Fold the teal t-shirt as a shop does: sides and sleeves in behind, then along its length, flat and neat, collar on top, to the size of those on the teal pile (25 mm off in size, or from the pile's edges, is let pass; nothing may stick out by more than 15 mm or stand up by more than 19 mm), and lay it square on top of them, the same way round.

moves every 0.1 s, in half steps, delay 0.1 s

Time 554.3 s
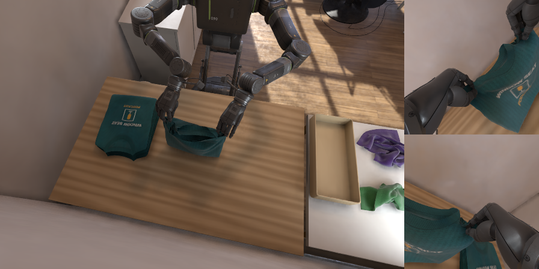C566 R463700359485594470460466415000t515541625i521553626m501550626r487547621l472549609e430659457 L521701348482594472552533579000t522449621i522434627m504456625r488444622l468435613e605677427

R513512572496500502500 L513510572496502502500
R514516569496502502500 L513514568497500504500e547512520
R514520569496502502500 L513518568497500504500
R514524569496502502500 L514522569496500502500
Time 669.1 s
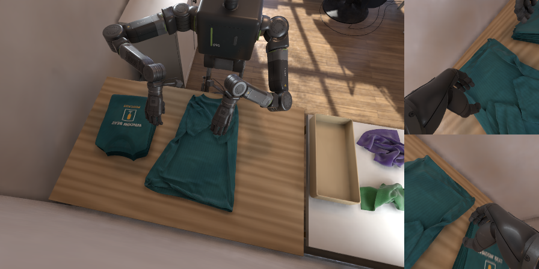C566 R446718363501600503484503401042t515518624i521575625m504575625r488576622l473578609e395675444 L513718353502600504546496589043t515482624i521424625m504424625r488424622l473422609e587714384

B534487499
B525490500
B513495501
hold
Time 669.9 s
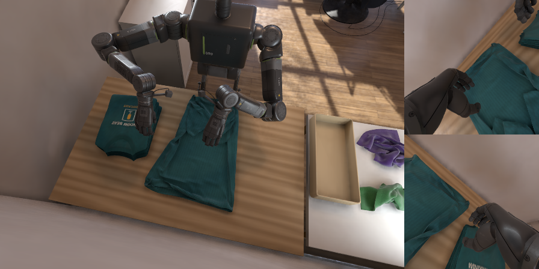C566 R440717355501600503484503401042t515518624i521575625m504575625r488576622l473578609e389674434 L507717344501600503546496589043t515482624i521424625m504424625r488424622l473422609e581714374

hold
hold
hold
hold
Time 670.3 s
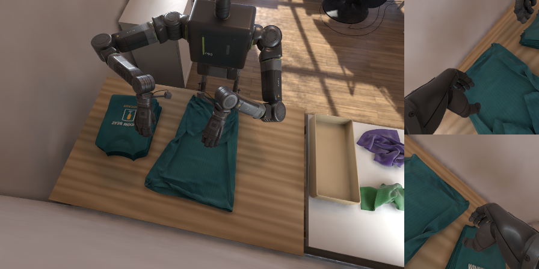C566 R440718354501600503484503401042t515518624i521575625m504575625r488576622l473578609e389675434 L506718343502600504546496589043t515482624i521424625m504424625r488424622l473422609e580714374

hold
R506504490500502500500t500506500i500496500m500496500r500494500l500495500 L496506500500504500500t500505500i500495500m500494500r500494500l500494500
R509510479 L489512497500510500500t500509500i500491500m500491500r500491500l500491500
R513514473498504501500t500506500i500496500m500496500r500494500l500495500 L486518496498514501500t500508500
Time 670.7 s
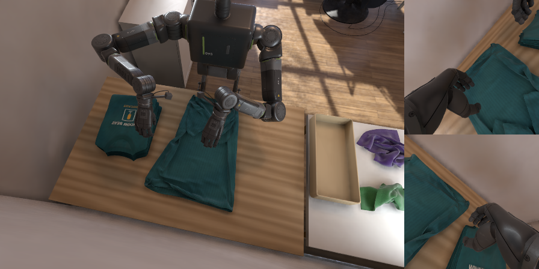C566 R440719352501600503483503402037t515521624i521573625m504573625r488573622l473575609e389675433 L505719343502600503548496588048t515484624i521422625m504421625r488421622l473419609e580714374

R515514469i500496500m500496500l500497500 L485520497498516501500
R514518467498506501500t500506499m500499500 L483522498499516503500
R515520465498506501500t500501500i500499500m500499500 L481524499499518503500
R515524465496506502500t500504499i500499500m500499500 L480528497498520501500
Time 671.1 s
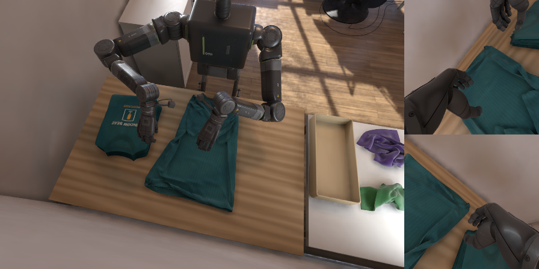C566 R443723345501600502479502402027t515527624i521569625m504570625r488569622l473571609e392677427 L501723342501600503558497581060t515491624i521416625m504416625r488415622l473413609e580716375

R516526462496506502500t501510498i500495499m500497500 L480532497498522501500
R515530460496508502500t500498500i500499500m500499500 L478534498499522503500
R513532461497508499500 L478536498499522503500
R513534464497508499500 L478538498498524501500
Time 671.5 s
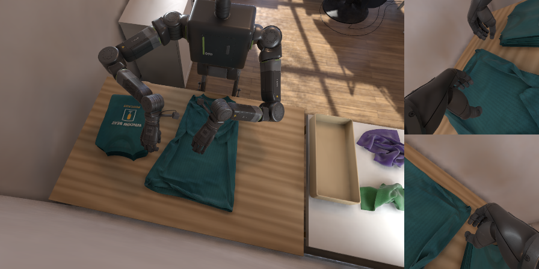C566 R446729336500600500474500403022t516530623i521567625m504568625r488569622l473571609e397680420 L496731341501600502571498571060t515491624i521416625m504416625r488415622l473413609e580718376

R510534463496508502500 L479540500498526501500
R509536466496506502500 L479540500498524501500
R507540467496506502500 L480542501499524503500
R505538470496508502500 L481542503499524503500
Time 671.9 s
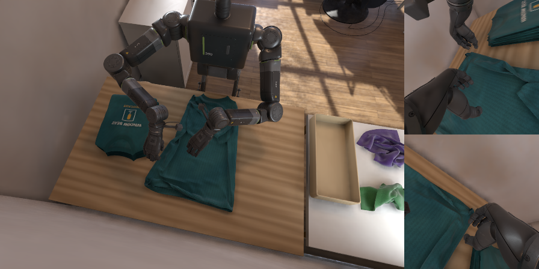C566 R447738328500600499470499405027t515526624i521568625m504568625r488569622l473571609e402684413 L492740340501600501583499556060t515491624i521416625m504416625r488415622l473413609e580721378

R504538473496508502500 L483542502498524501500
R500536475498506501500 L483540502498520501500
R499536478497506499500 L484538504499514503500
R499536480 L487538505499508503500
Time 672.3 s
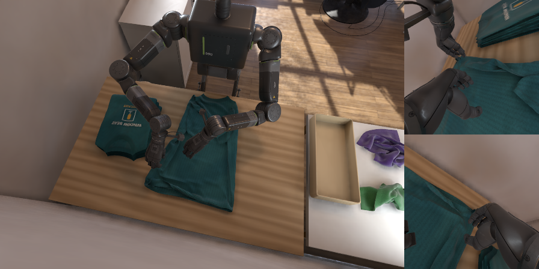C566 R447746322499600498465497406028t515526624i521568625m504568625r488569622l473571609e407688409 L487750340500600500591500542060t515491624i521416625m504416625r488415622l473413609e578723379

R498534483 L489536506
R497534486 L491534505
R498530488 L493532504500500500500
R499528489 L495528503
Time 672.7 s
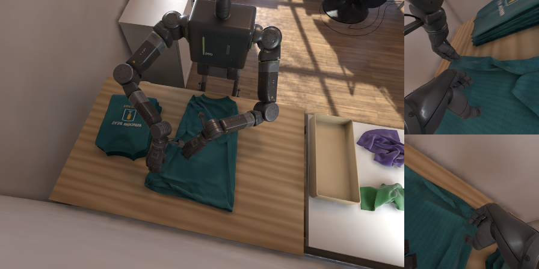C566 R446755318499600497463497407028t515526624i521568625m504568625r488569622l473571609e411693407 L485759341500600500592500540060t515491624i521416625m504416625r488415622l473413609e576726382

R501522493 L495522503
R501512497 L496512502
hold
hold
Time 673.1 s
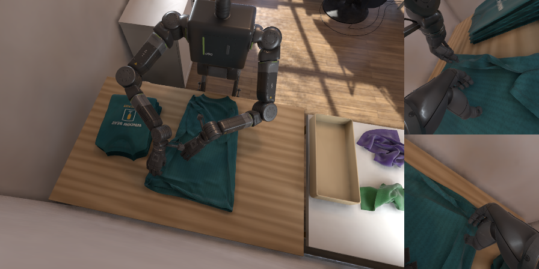C566 R446759316499600497464497407028t515526624i521568625m504568625r488569622l473571609e413694406 L483762341500600500592500540060t515491624i521416625m504416625r488415622l473413609e575727383

hold
hold
hold
R500496500
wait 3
R501500502 L503500501
R501504502 L503502501
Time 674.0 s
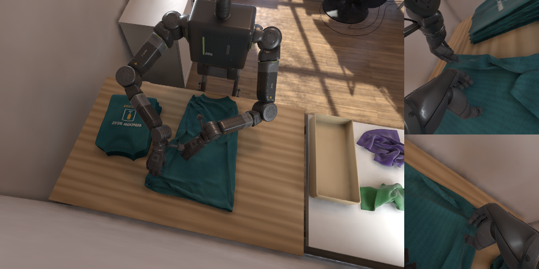C566 R446759316499600497464496407028t515526624i521568625m504568625r488569622l473571609e413694406 L483762341500600500592500540060t515491624i521416625m504416625r488415622l473413609e575727383

R502510504 L501504502
R504510503 L501506502
R503510501 L501506502
R501510502 L501506502
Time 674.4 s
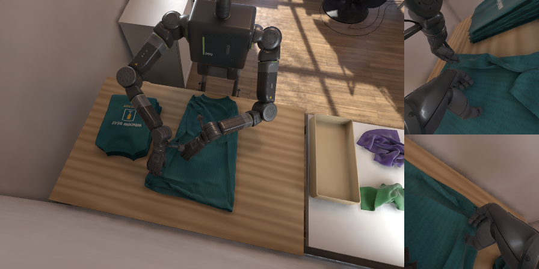C566 R446761316499600497463497407028t515526624i521568625m504568625r488569622l473571609e413695406 L484763341500600500592500540060t515491624i521416625m504416625r488415622l473413609e575728383

R501510502 L501504502
R501506502 L502502504
R503502501
Lm500500501
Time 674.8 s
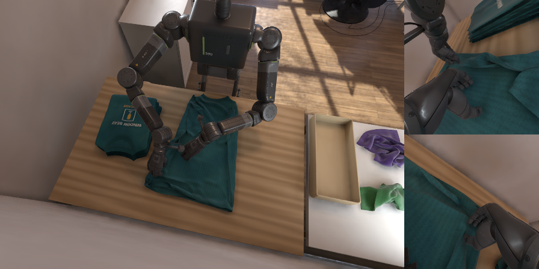C566 R446763316499600497464496407028t515526624i521568625m504568625r488569622l473571609e414696406 L484764341499600500592500540061t515491624i521415625m504416625r488415622l473413609e575728384

L503502501
R501498502
L503500501
R501496502t500499501
Re496504497 Le501506493
Re492510498 L501500502e501514488
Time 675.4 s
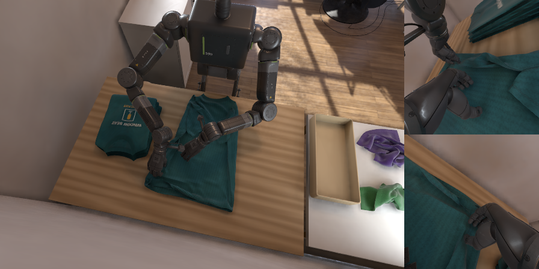C566 R446763316499600497464497407028t515525624i521568625m504568625r488569622l473571609e414697406 L484764341499600500592501540061t515491624i521415625m504416625r488415622l473413609e576728384

R501496502e489516497 L501498502t501499500e500520487
Re489516497 Le500524487
Re488520495 Le499528485
Rt500501499e486522494 Le500530482
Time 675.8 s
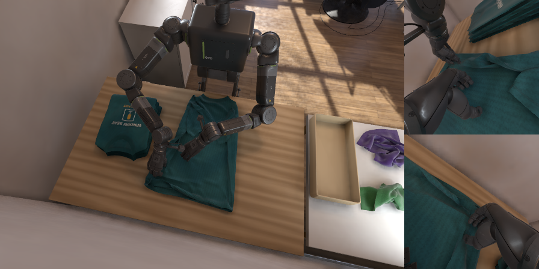C566 R446763316499600497464496407029t515525625i521568625m504568625r488569622l473571609e412699406 L483764341499600500592501540060t515491624i521416625m504416625r488415622l473413609e576732381

Re486524494 Le499532480
Re487526493 Lm501499500e498532479
Re487526493 Le496532480
R501498502e489524492 L503500501e496530480
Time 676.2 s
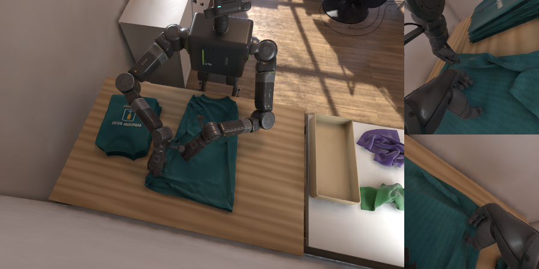C566 R446763316499600497464496407028t515526624i521568625m504568625r488569622l473571609e408705405 L483764341499600500592501540060t515491624i521416625m504416625r488415622l473413609e576739377

Re489520492 Lm500499500e495526482
R500498500e492518493 Le497522486
R503500501e496516493 L502502504e496516488
Re498510496 Le497510495
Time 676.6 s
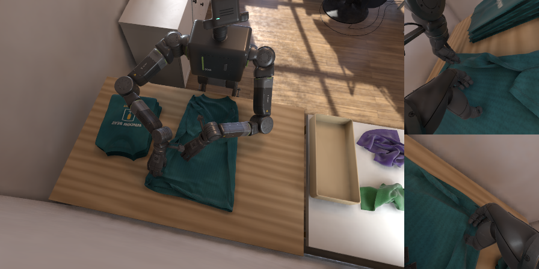C566 R446763316499600497463496407028t515526624i521568625m504568625r488569622l473571609e406709403 L483764341499600500592501540060t515491624i521415625m504416625r488415622l473413609e575745373

Lm500499501
Li500501500
L503502501
L503502501
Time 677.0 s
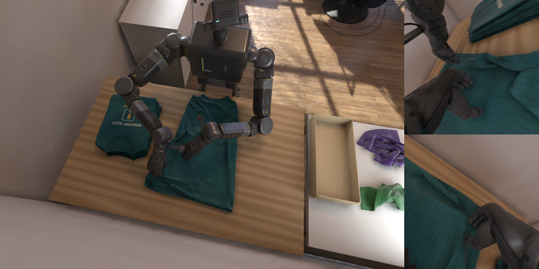C566 R446763316499600496464496407028t515525624i521568625m504568625r488569622l473571609e406710403 L483764341499600500592501540060t515490624i521416625m504416625r488415622l473413609e575746373

hold
R499500498
R496498488 Lm499499500
R492498477
R491498471
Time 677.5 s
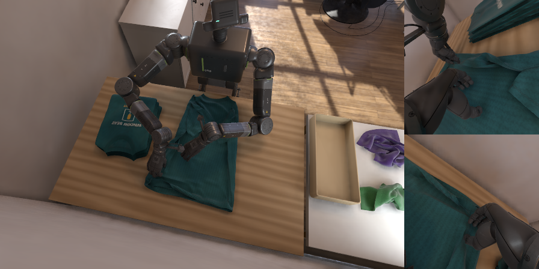C566 R445763315499600497464497407028t515525624i521568625m504568625r488569622l473571609e407710402 L483764341499600500592501540060t515490624i521416625m504416625r488415622l473413609e575746373

R490498472
R490496472 Lm500499500
R491496471
R490498469
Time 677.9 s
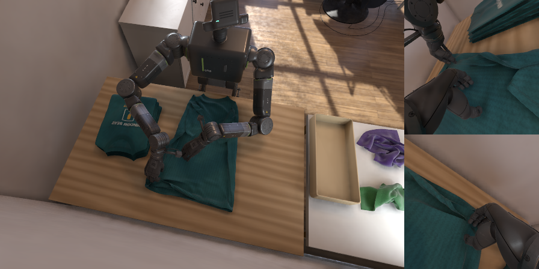C566 R443763309499600497464497407028t515525624i521568625m504568625r488569622l473571609e409710400 L483764341499600500592501540060t515490624i521416625m504415625r488415622l473413609e575746373

R491498471
R490496472
R490496472 Lt500501500i501500500
R490498469
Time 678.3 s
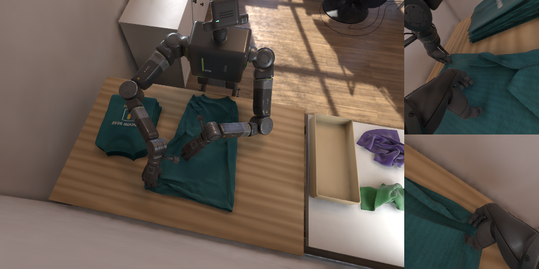C566 R441763301499600497464497407028t515525624i521568625m504568625r488569622l473571609e414710396 L483764341499600500592501540060t515490624i521416625m504415625r488415622l473413609e575746373

R490498469
R490498469 Lm501499501
R490498472
R490498472496498502500
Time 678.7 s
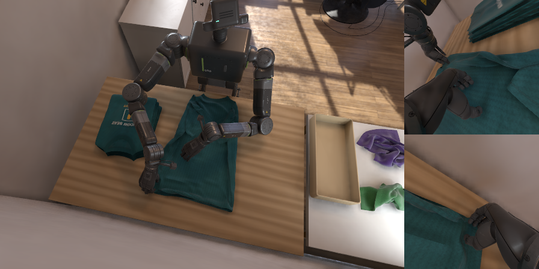C566 R438763294499600497464497407028t515525624i521568625m504568625r488569622l473571609e419709392 L483764341499600500592501540060t515491624i522416625m504415625r488415622l473413609e575746373

R490496469 Li499500500
R488496465495498503500
R488496465495498503500
R488498468495498503500
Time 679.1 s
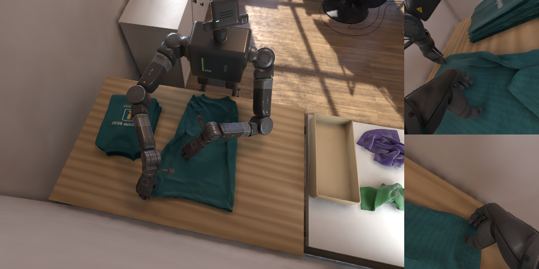C566 R435763287498600494465494406028t515525624i521568625m504568625r488569622l473571609e425709389 L484764341499600500592501540060t515491624i521416625m504415626r488415622l473413609e575746373

R490496472
R493496479495498503500 Lm499500500
R497494486 Lt499500500
R497490495496498502500
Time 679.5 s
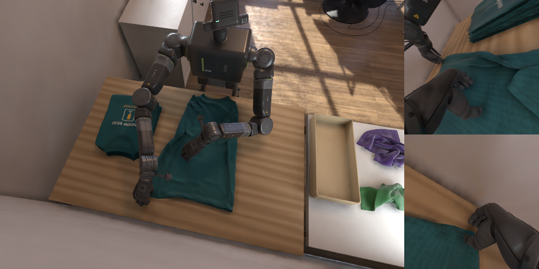C566 R433763281496600491467491406028t515525624i521568625m504568625r488569622l473571609e431709386 L484764341499600500592501540060t515491624i521416625m504415625r488415622l473413609e575746373

R500482500
R499472503
R501460502
R501452502
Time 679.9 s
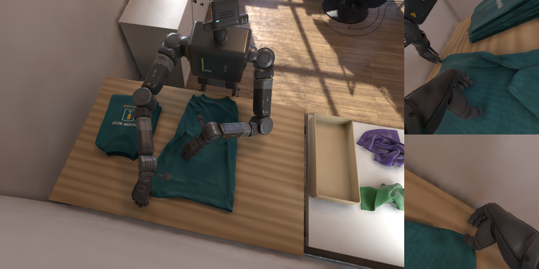C566 R433758280496599490467489406028t515525624i521568625m504568625r488569622l473571609e430707386 L483764341499600500592501540060t515491624i521416625m504416625r488415622l473413609e575746373

R502452504
R502468504 Li501500500
hold
Lt501500500m501500500
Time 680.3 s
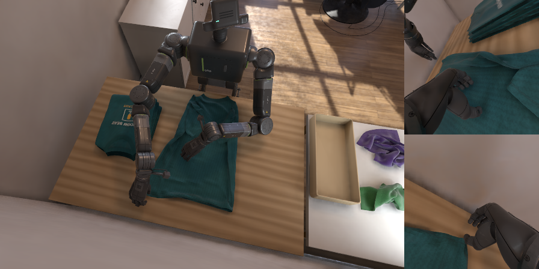C566 R433751280496599490467489406028t515525624i521568625m504568625r488569622l473571609e428704386 L483764341499600500592501540060t515491624i521416625m504416625r488415622l473413609e575746373

hold
R503496505t500496500i500505500m500504500r500505500l500504500 L503498501t500497500i500503500m500503500r500503500l500505500
R508492519502498499500t500494500i500507500m500506500r500506500l500506500 L503486501t500495500i500505500m500509500r500505500l500506500
R513486534504494498500 L503474501500498500500t500495500m500505500l500506500
R517482545505492497500 L504462503500496500500t500495500i500505500m500505500r500505500l500505500
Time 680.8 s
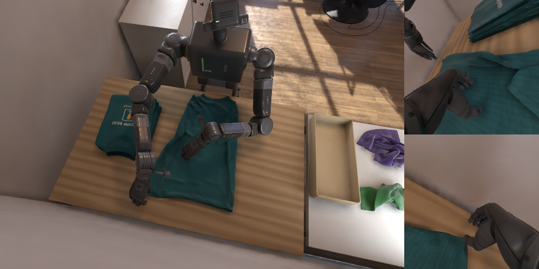C566 R434751281496600491468490406034t515522624i521572625m504572625r488572622l473574609e427703387 L484763341500600500592500540055t515489624i521418625m504419625r488418622l473418609e574746372

R518480551506490499500 L506460503500494500500t500496500i500505500m500504500r500505500
R522480559508490498500 L509462500500494500500t500496500i500505500
R525482564510490497500 L512466498499492498500t499500500i499500500m499500500r500503500
R525482568510488497500 L520470499501488497500t501486498i499507499m500503499
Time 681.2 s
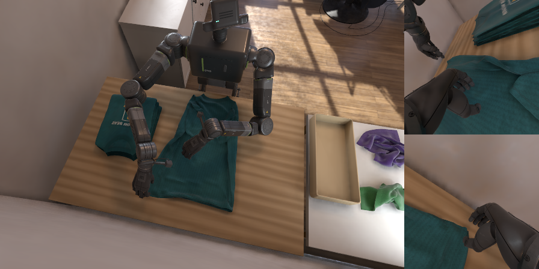C566 R437747292498600495474494404040t515520624i521575625m504574625r488575622l473577609e416702393 L485756341499600500590500544044t515483624i521424625m504425625r488424622l473423609e574743370

R528484574508486498500 L525472500502486499500t500498500i500501500m500501500
R529486575506486499500 L535474502502484499500t501492499i500505500m500503500
R529488575506486499500 L542476503501484497500t499505501i500498501m500499501
R529490575506486499500 L548478502499486498500i500498500m500499500
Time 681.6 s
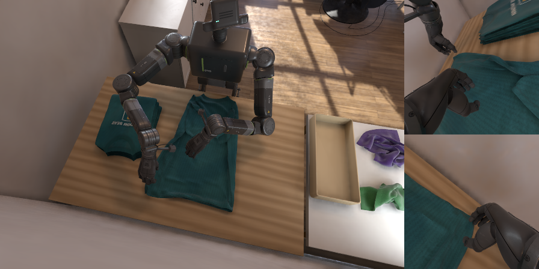C566 R443744307499600500483500401040t515520624i521575625m504574625r488575622l473577609e407701400 L490750341501600501585499552035t515477624i521428625m504427625r488425622l473423609e576741369

R529492575506488499500 L555482501500486500500
R527492572506488499500 L560486502502486499500t500502500
R525492568504488498500 L560486502502486499500
R521494561504490498500 L556490502502488499500
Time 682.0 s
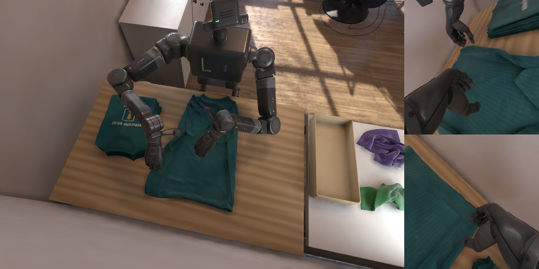C566 R449743324500600504493504400040t515520624i521575625m504574625r488575622l473577609e400700407 L501746341501600501579498561040t515480625i521426625m504426625r488425622l473423609e584740370

R518496556504492500500 L554494503501490497500
R516496548504492500500 L549496503501492497500
R514498540503492501500 L542496503502492499500
R509498522502496499500 L523498501
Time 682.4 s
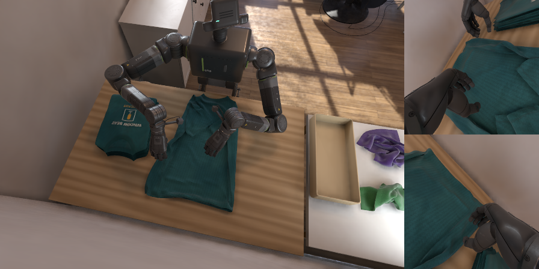C566 R453742336500600506499506400040t515520624i521575625m504574625r488575622l473577609e396700413 L513745341502600502574497568040t515481624i521426625m504426625r488425622l473423609e592740372

hold
hold
L501498502
R501496502 L501496502
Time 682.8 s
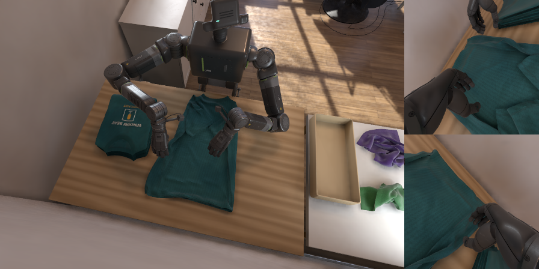C566 R454742338500600507501507400040t515520624i521575625m504574625r488575622l473577609e395700414 L515745341502600503572497569040t515481624i521426625m504426625r488425622l473423609e594741373

R502484504e503500501 L502486504497500499500e501486502
R502468504498500501500e506488503 L502470504e500470504
R501452502e507470505 L501452502e499454507
R501444502e509460504 L501446502e498448508
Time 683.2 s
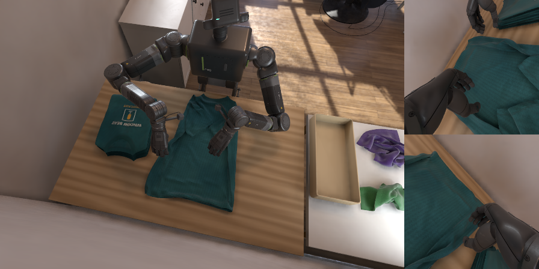C566 R454739338500600506501506400040t515520624i521575625m504574625r488575622l473577609e396699414 L516742341503600502572497569040t515481624i521426625m504426625r488425622l473423609e594737373

R501446502e509458504 L501446502e498448508
R501456502e507460505 L501456502e500454509
R501462502e507462505 L501460502e501456511
R501460502e507462505 L501460502e501456511
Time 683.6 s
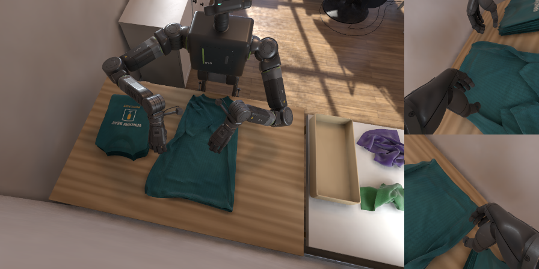C566 R454728338500600506501506400040t515520624i521575625m504574625r488575622l473577609e397690415 L516731341502600502572497569040t515481624i521426625m504426625r488425622l473423609e594726374

R503456501e506460503 L500456500e500454509
R503460501e506462503 L501460502e500458509
R500468500e506466503 L501468502e501462511
R500480500e505474504 L502480499e502470512
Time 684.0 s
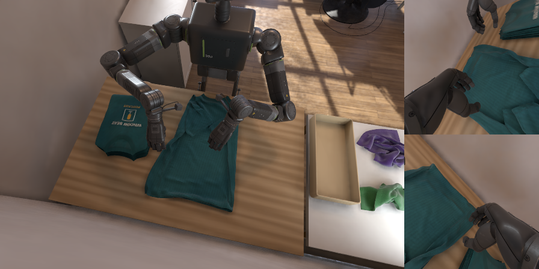C566 R454719338500600506501506400040t515520624i521575625m504574625r488575622l473577609e399681416 L515722341503600502572497569040t515481624i521426625m504426625r488425622l473423609e594717376

Re502490504
hold
R501498502502500499500
hold
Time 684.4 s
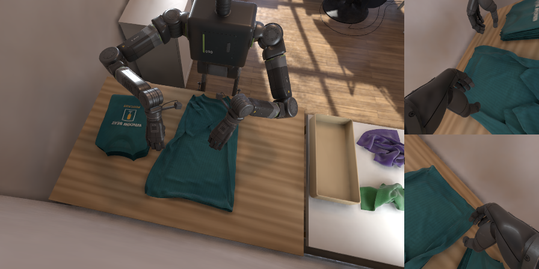C566 R454718338500600506501506400040t515520624i521575625m504574625r488575622l473577609e399678417 L516720341503600502572497569040t515481624i521426625m504426625r488425622l473423609e595713378

hold
B497500500
B486500500
B471500500
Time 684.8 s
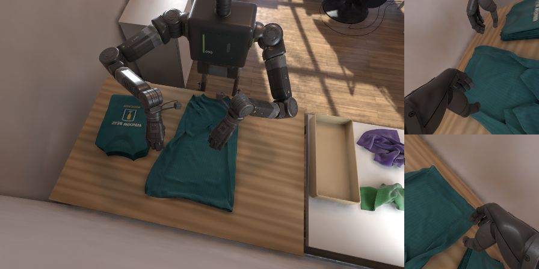C566 R454717338500600507501507400040t515520624i521575625m504574625r488575622l473577609e400678417 L516720341503600502572497569040t515481624i521426625m504426625r488425622l473423609e595713378

L502492512500500500500 B460500500
B458500500
B467500500
B484500500
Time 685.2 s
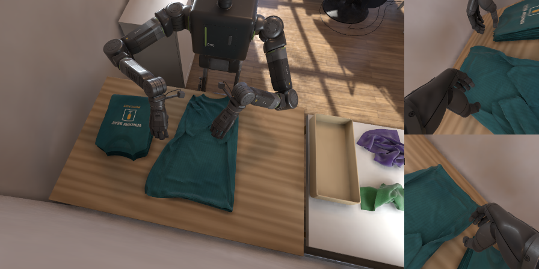C566 R457717354500600507501507400040t515520624i521575625m504574625r488575622l473577609e402678432 L519719357503600502572497569040t515481624i521426625m504426625r488425622l473423609e598713393

hold
R496510480503500501500
hold
hold
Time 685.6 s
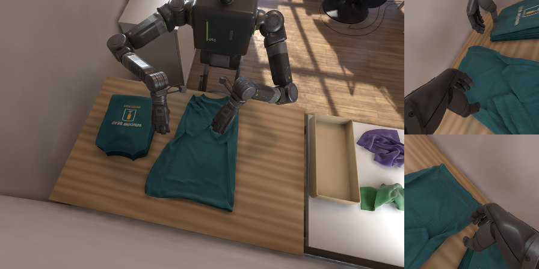C566 R457718356500600507501507400040t515520624i521575625m504574625r488575622l473577609e404678436 L519720359503600503572496569040t515481624i521426625m504426625r488425622l473423609e598713397

R503490514
hold
hold
hold
